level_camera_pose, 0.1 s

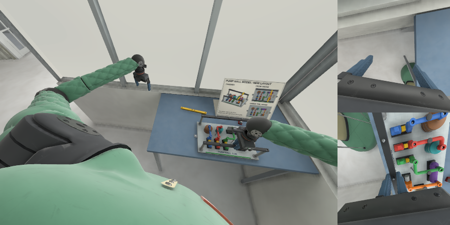R 381 620 251, 0 100 0, 12 0 99, 15. L -208 584 734, 0 100 0, 86 0 -50, 110. Base. Camera 754, 0 78 62, 100 0 0
R595655313500600500512500599015 L448646434500600500586500450110 B500500500

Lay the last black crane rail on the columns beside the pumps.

R595656313500600500512500599007
